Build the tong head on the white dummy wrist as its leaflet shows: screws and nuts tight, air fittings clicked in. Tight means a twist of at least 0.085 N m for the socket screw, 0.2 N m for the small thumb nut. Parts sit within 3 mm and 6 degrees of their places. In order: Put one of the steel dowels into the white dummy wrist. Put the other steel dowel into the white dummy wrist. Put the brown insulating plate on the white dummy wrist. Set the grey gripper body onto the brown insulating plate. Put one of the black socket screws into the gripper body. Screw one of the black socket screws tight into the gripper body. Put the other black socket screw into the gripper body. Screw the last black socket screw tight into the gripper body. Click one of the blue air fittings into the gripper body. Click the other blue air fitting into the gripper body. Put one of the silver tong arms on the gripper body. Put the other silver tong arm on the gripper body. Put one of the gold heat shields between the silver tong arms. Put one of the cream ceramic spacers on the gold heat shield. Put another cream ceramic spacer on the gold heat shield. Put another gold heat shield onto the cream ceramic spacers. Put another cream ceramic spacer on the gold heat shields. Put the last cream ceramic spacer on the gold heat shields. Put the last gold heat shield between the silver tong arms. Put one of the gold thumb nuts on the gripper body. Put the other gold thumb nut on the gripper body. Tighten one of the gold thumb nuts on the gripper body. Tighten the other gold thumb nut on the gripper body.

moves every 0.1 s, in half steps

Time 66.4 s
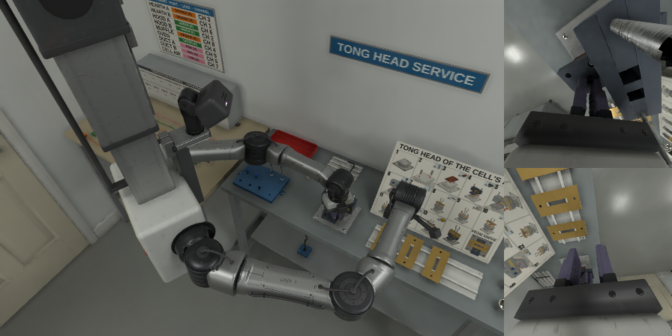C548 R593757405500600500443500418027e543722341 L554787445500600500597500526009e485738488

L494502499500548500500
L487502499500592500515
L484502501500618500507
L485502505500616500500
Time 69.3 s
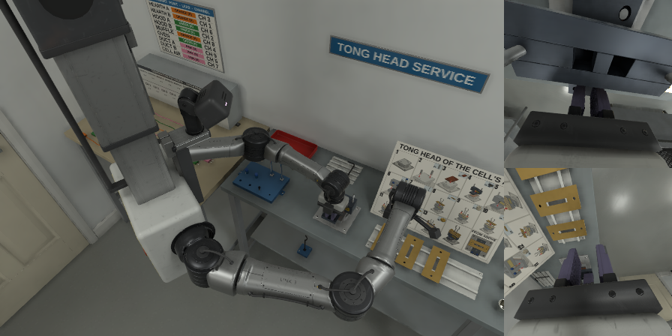C548 R592757405500600500443500418027e543722341 L551788445499600500582501443013e485737492

L523498520
L515498523
L499498515
L487498497
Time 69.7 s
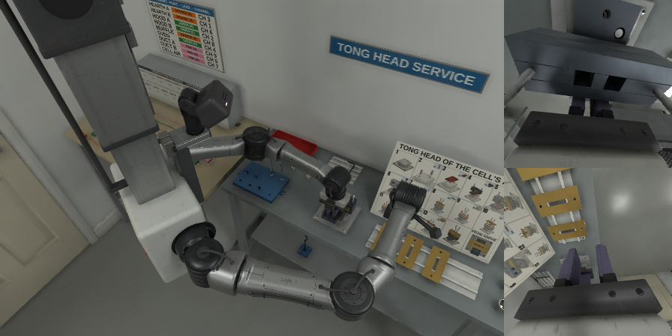C548 R593756405500600500443500418027e543722341 L553788449499600500582500443012e485736493

L479500480
L489502476
L503502483
L517502504
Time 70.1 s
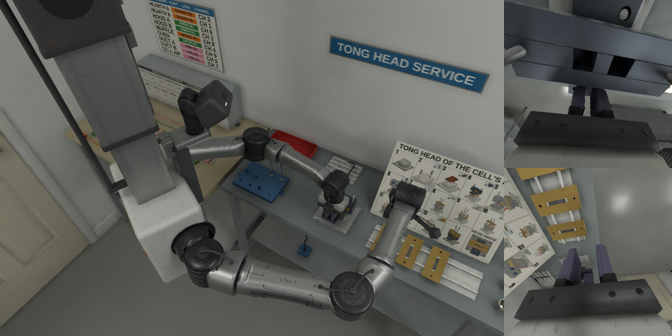C548 R592757405500600500443500418027e543722341 L551788445499600500582501443013e485737492

L523500520
L515498523
L499496515
L487498497
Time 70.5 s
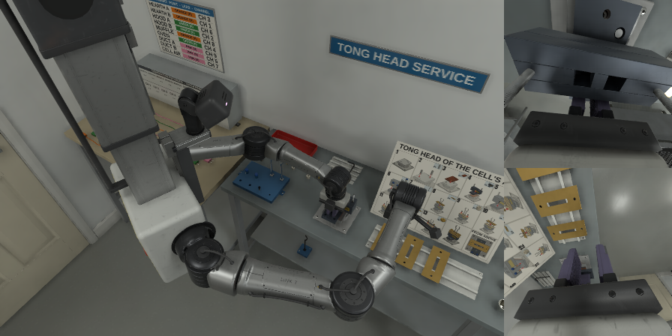C548 R593756405500600500443500418027e543722341 L553788449500600500582500443012e485736493

L479500480
L489502476
L503502483
L517502504
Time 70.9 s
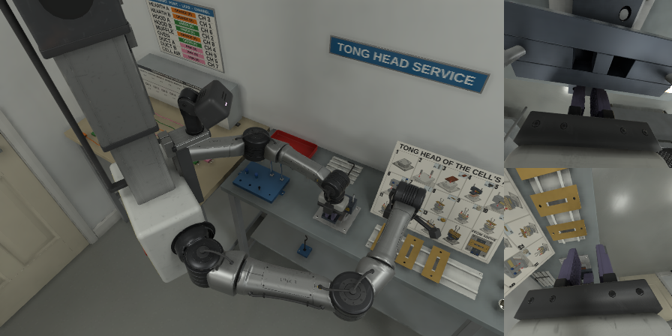C548 R592757405500600500443500418027e543722341 L551788445499600500582501443013e485736492

L523500520
L515498523
L499498515
L487498497
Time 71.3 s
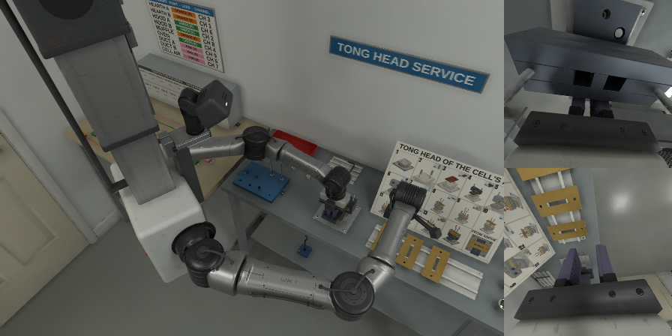C548 R593756405500600500443500418027e543722341 L553788449500600500582500443012e485736493

L479502480e497512505
L489502476
L503502483
L517500504
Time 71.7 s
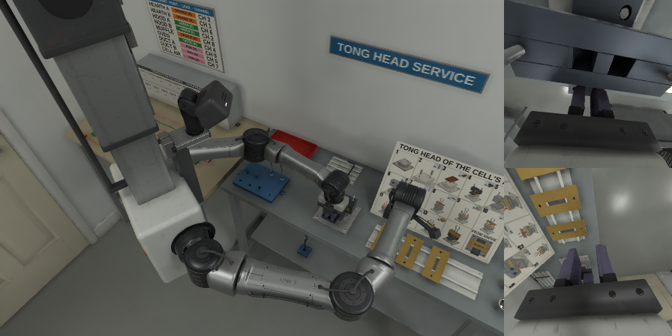C548 R592757405500600500443500418027e543722341 L551788445500600500582500443012e485737492

L523500520
L515500523
L501498514500500498503
L491498496
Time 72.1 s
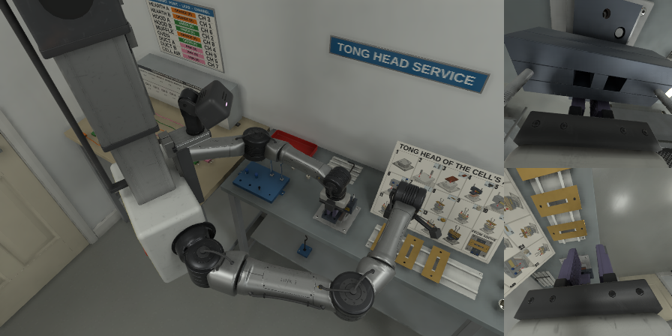C548 R593756405500600500443500418027e543722341 L553788449500600500582500443012e484737493

L488500480
L490502480
hold
hold
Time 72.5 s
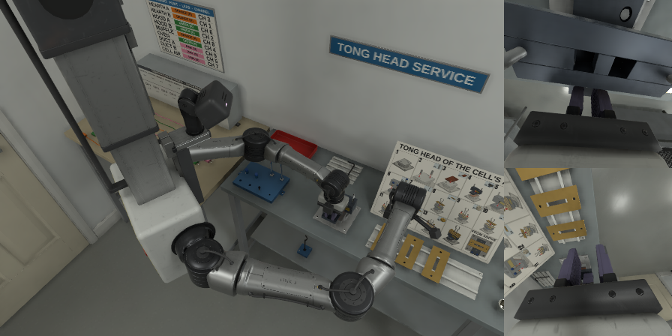C548 R593757405500600500443500418027e543722341 L551788445500600500582500443016e485737493

L502500502
hold
hold
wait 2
L501500496500500500496
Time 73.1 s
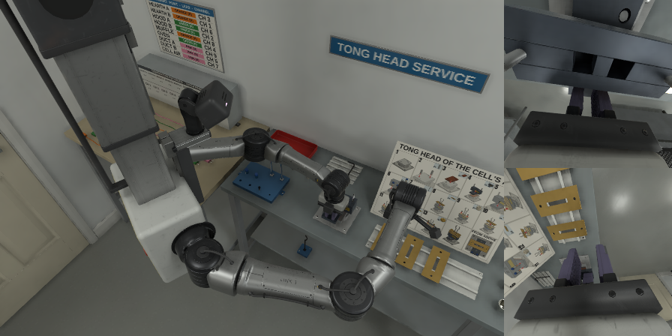C548 R593757405500600500443500418027e543722341 L551788446500600500582500443016e485737493

L505500495
L511498506
L517498521500500498506
L513498524
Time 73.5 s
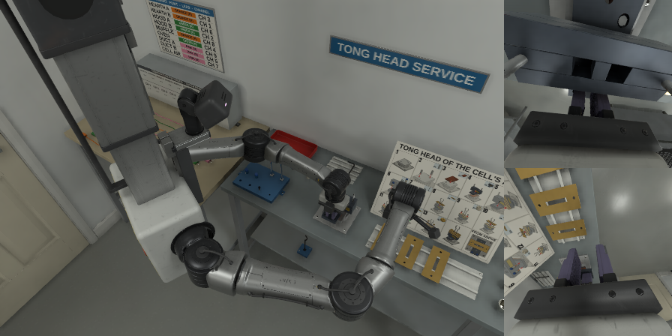C548 R592757405500600500443500418027e543722341 L552788447499600500582501443012e485737492

L501498516
L485500495
L479502478
L488502474
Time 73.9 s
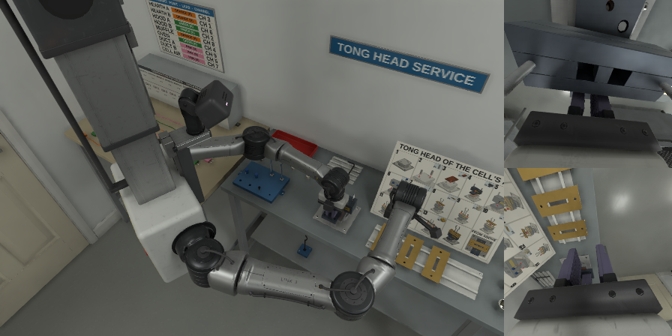C548 R593756405500600500443500418027e543722341 L551788447501600500582499443013e484737494

L503502485
L518500506500500502500
L523498522
L513498524
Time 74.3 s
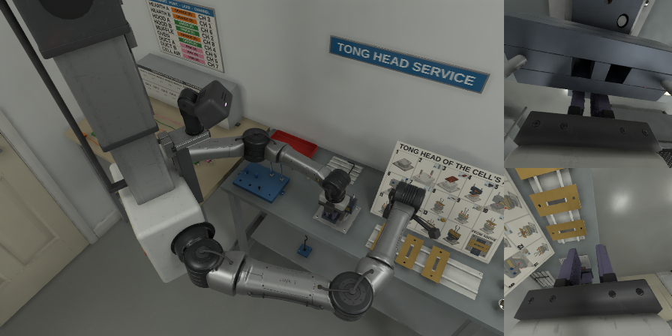C548 R592757405500600500443500418027e543722341 L552788447499600500582501443013e485737492

L499498515
L485498495
L479502478
L488502474
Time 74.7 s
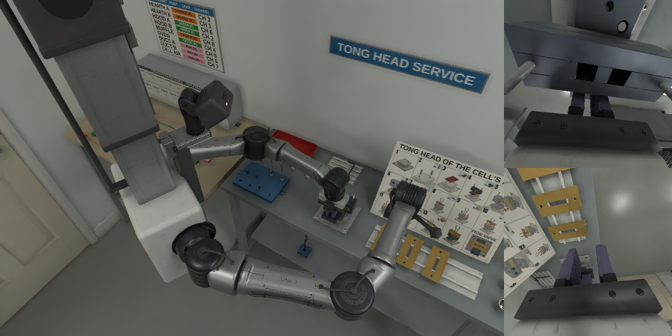C548 R593756405500600500443500418027e543722341 L551788447501600500582500443013e484737494

L503502483
L517500504
L523498522
L516498525
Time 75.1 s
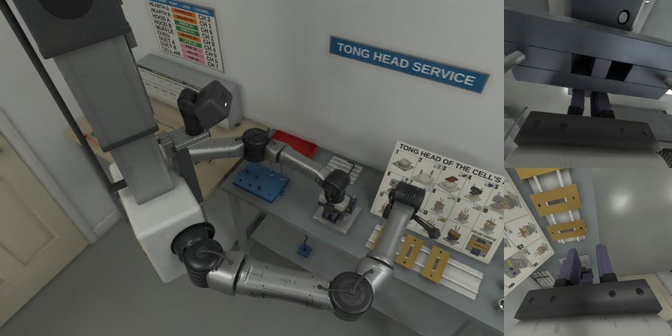C548 R592757405500600500443500418027e543722341 L552788446499600500582501443013e485737491

L502498518500500498505
L491498498500500498503
L488500480
L489502478
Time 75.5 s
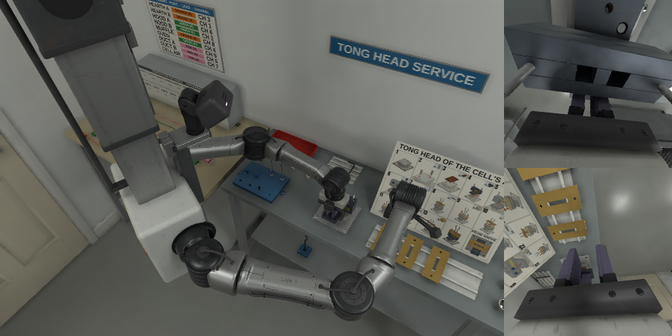C548 R593756405500600500443500418027e543722341 L552788447500600500582500443012e484737493

hold
hold
hold
hold
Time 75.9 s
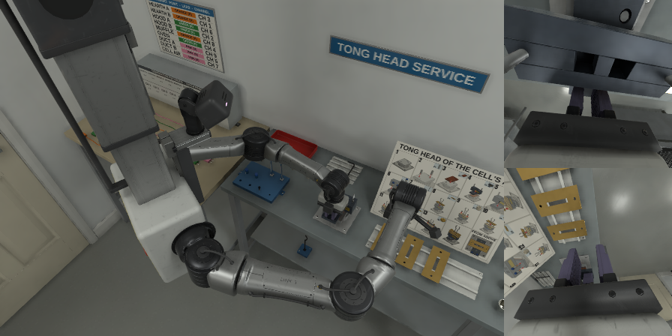C548 R593756405500600500443500418027e543722341 L551788446500600500582500443015e484737493

hold
L500500500500500500485
hold
L502500500
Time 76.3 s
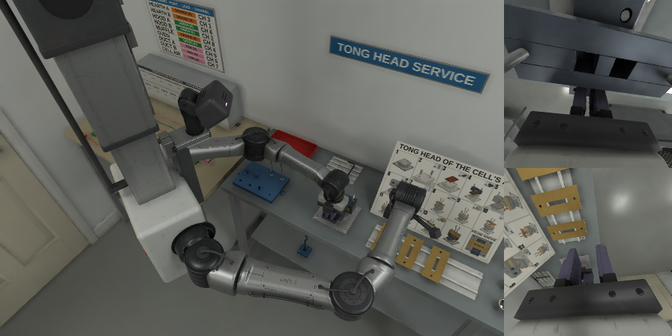C548 R593757405500600500443500418027e543722341 L551788446500600500582500443009e484737493

hold
L498500502500526500500
L495500507500572500500
L492500512500610500500
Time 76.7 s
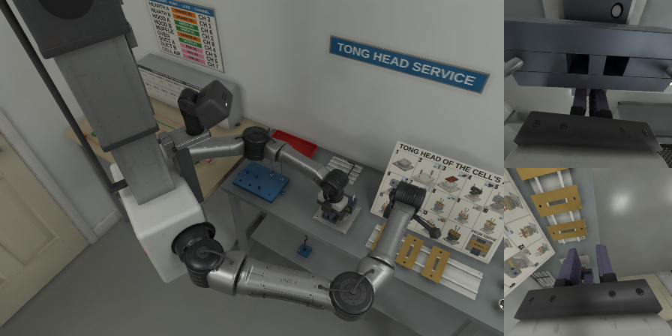C548 R593757405500600500443500418027e543722341 L550788446500600500568500427009e484737494

L495500513500622500500
L498500511500598500514
L501500504500552500507
hold
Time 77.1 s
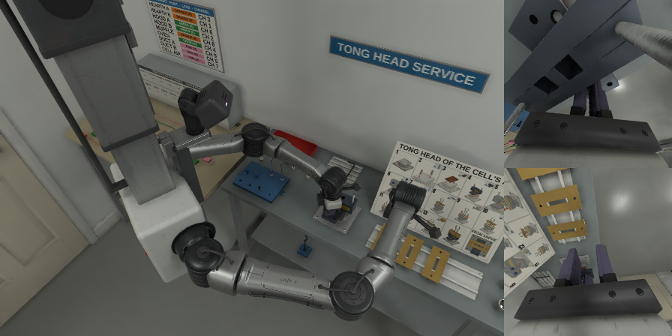C548 R593757405500600500443500418027e543722341 L549788449500600500511500401009e484735497

hold
hold
hold
hold
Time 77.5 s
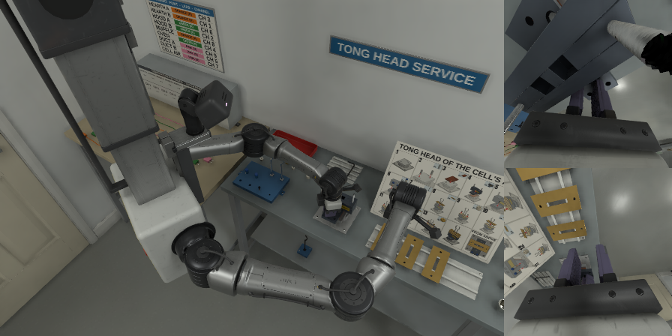C548 R593757405500600500443500418027e543722341 L550788448500600500510500400016e484735496

hold
hold
L502500498500472500500
L501500494500444500500
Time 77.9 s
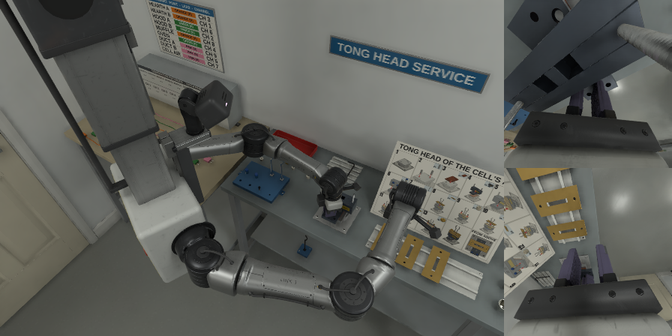C548 R593757405500600500443500418027e543722341 L550788448500600500522500402016e484735496

L502500491500428500500
L504500491500432500484e500512490
L503500495500456500500e502508491
L502500498500482500500
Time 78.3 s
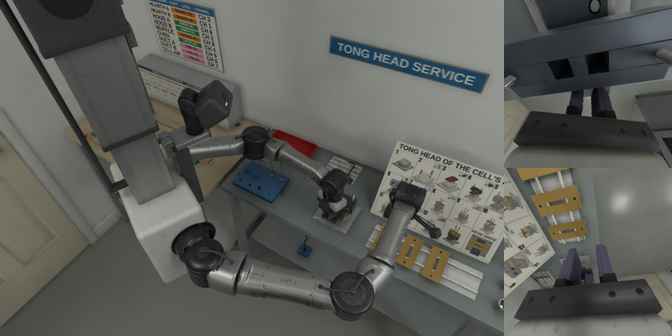C548 R593756405500600500443500418027e543722341 L550788447500600500557500418016e484737494

hold
hold
hold
L502500500500506500500
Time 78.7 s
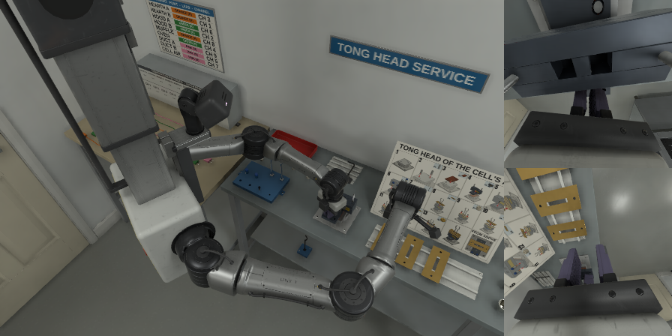C548 R593757405500600500443500418027e543722341 L550788447500600500558500418009e484737495

L498500502500530500500
L497500505500556500500
L497500507500572498500
L499500506500570500514
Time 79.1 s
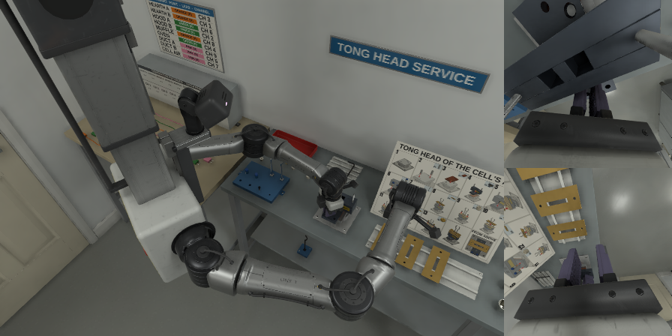C548 R593757405500600500443500418027e543722341 L550788448500600500530500405009e484736496

L501500504500546500507
L500500500500520500500
hold
hold
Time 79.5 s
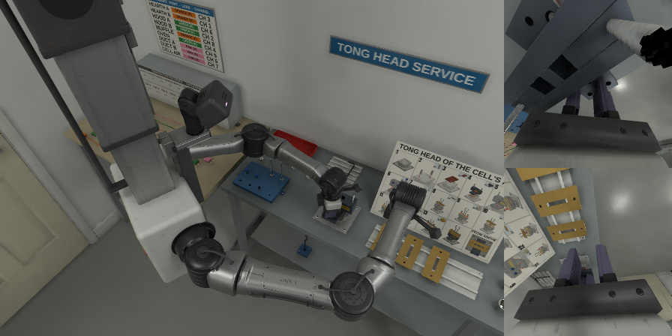C548 R593757405500600500443500418027e543722341 L549788448500600500509500400023e484736497

hold
hold
hold
hold
hold
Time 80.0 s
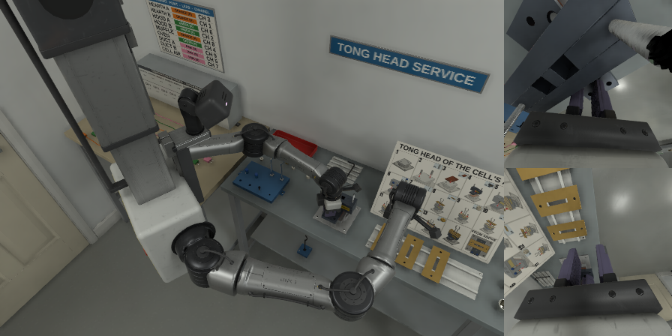C548 R593757405500600500443500418027e543722341 L549788448500600500509500400016e484736497

R497480507500498500500 L500476500
R491460514500496500500 L500452500
R477446536500494500500 L500434502
R461452557500492500500 L495436505500498500500
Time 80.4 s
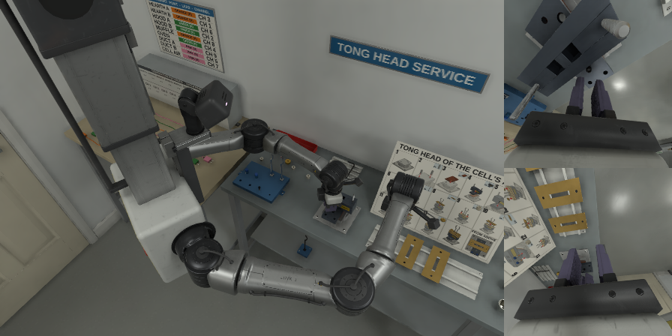C548 R591750408500600500445500416027e544720343 L550780448500600500509500400016e484731498

R444466575500488500500 L473442518500494500500
R434482584500486500500e510484545 L448452536500490500514
R429494587500486500500 L425464549500486502500e463492586
R426500585500484500500 L414470557500482502500
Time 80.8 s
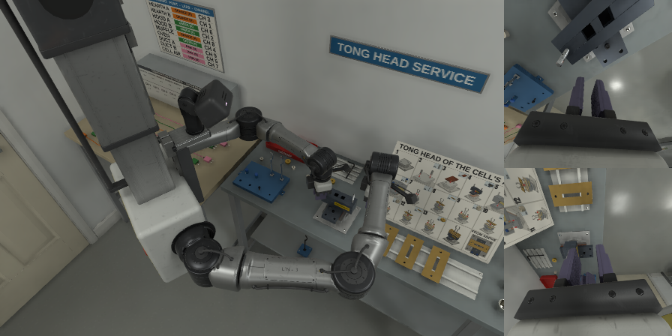C548 R576745426501600500454500411027e545717351 L538769456500600500517500401016e480726509

R423510582500484502500 L407478561500478502500
R421512580500482502500 L403482564500474500500
R421516578500482500500 L401486564500472500500
R420518576500482500500 L403490564498472502500
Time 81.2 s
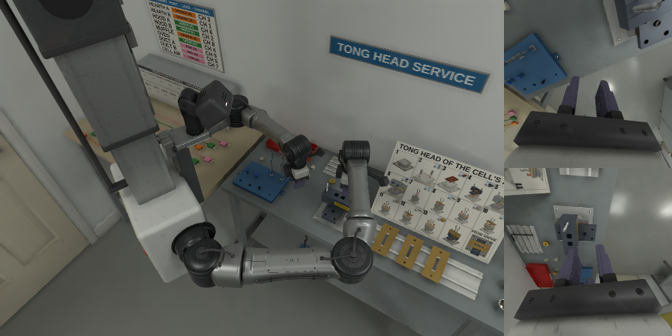C548 R560748443501600500465500406027e546718362 L519765469501600501535500406030e467726529

R419522572500480500500 L403492562498472502500
R419524570500480500500 L403494562498472502500
R417528569500480500500 L403494564500470502500
R414528567500480502500 L403496564500470502500
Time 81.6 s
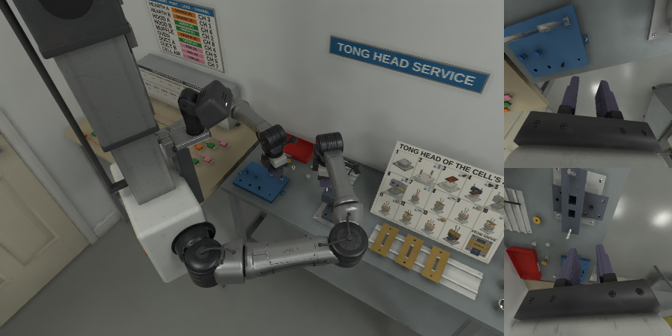C548 R545752455501600500477500403027e546721375 L501764480501600500551500414030e451726544

R414530565500480502500 L403496564500470502500
R415532563500480500500 L403498564500470502500
R413536562500480500500 L403502564500472502500
R413536560500482500500 L401504564498474500500
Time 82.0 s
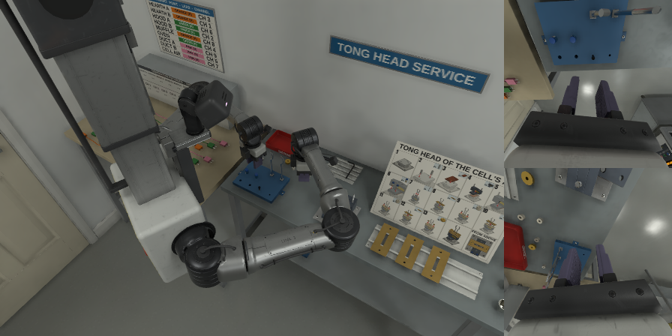C548 R525760470500600500493500400027e544724389 L479763494500600501569500427030e430726555

R412540556500482500500 L401508562498474500500
R411544554500482500500 L403510562500476502500
R413546551500482502500 L410516558500480502500
R414550547500484502500 L419522552500484502500e379496509
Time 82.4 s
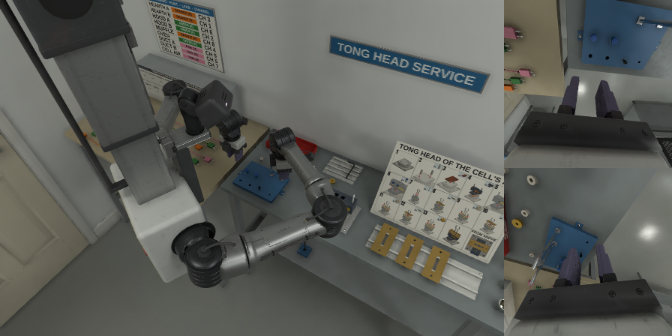C548 R507769481500600499506499400027e538729404 L460766507500600500579500439030e403726562

R415558543500486500500 L441530539500488500500e406496502
R419562540500486500500 L466530524500492500500
R431570533500488500500 L486522509
R448570523502490500500
